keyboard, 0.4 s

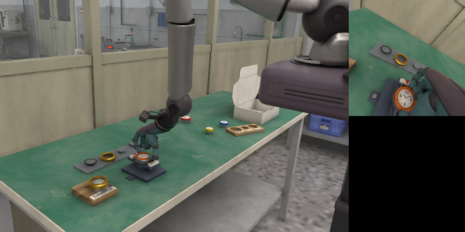R -83 447 925, -10 99 -7, -66 -1 75, 32, tips 15 14 109, 16 79 109, 6 43 70, -10 41 61, -22 41 55. Base. Camera 1303, 1 31 95, 100 -4 0

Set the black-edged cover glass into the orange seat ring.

> a41 r23 w6 i1 l1 middle 0 0 1 ring 0 0 2 little 1 -1 4
